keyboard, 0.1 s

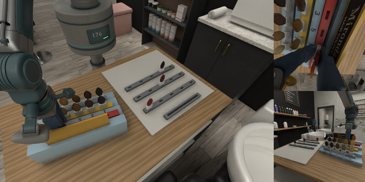R -242 439 211, 0 100 0, 37 0 -93, 11. Base. Camera 551, 1 76 65, 100 -2 0

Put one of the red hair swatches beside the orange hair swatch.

> w1 x3
